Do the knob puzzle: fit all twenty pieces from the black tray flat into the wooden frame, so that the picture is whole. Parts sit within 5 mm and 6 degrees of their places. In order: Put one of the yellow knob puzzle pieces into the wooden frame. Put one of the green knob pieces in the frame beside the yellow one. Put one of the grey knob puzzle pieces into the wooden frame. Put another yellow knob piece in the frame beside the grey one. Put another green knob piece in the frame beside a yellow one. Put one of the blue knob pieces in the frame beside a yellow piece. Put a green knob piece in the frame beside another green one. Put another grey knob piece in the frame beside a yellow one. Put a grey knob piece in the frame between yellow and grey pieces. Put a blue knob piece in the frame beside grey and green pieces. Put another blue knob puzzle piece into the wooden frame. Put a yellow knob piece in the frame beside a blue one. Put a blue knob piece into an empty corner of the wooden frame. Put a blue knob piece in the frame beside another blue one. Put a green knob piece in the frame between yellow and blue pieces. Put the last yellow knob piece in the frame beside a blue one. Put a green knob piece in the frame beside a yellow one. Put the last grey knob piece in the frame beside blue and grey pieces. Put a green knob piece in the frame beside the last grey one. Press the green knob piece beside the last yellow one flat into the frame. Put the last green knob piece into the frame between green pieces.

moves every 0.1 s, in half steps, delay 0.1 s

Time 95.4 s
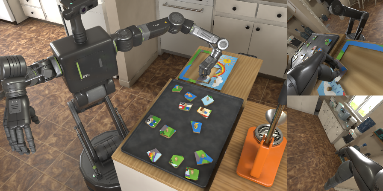C543 R400662384500600500514500401096t515488623i521606624m504606625r487607622l472604602e339660437 L571772578500600499586500551004t515463625i524444625m506442626r490458558l478459553e528695607

L503504506
L500506503
L497506500
L499506499
L502506496
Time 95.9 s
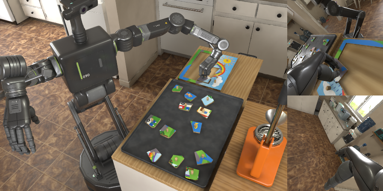C543 R400662384500600500514500401096t515488623i521606624m504606625r487607622l472604602e339660437 L572774579502600496588500547004t515463625i524444625m506442626r490458558l478459553e528695606

L503504494
L502504493
hold
hold
L499498499
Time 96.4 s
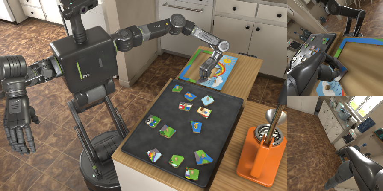C543 R400662384500600500514500401096t515488623i521606624m504606625r487607622l472604602e339660437 L573776578502600496588500547004t516463625i524444625m506443625r490458558l478459553e529696604

Lm500504499
Lt499494498i499502500r500500501l500501501
Lr500501501
Lt499496499i500501500m500502499
L499500499499500499500t500499500m500500499r500500499l500499499
L497500500t500501500i500499499m500499500r500499499
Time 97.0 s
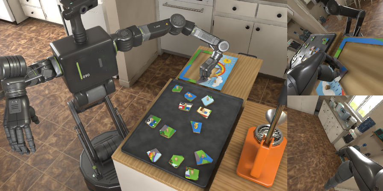C543 R399662384500600500514500401096t515488623i521606624m504606625r487607622l472604602e339660437 L573776578502600496588500547005t515463625i524444626m506442626r490458559l478460553e529696604

L497500500499500499500t500501500i500498499m500498500
Lt500502499m500498500
Lt500502500i500497500m500497500
L499492499t500507500i500493501m500493500r500500502l501501502
L497482500t500509500i500491501m500492500r500501504l501502503
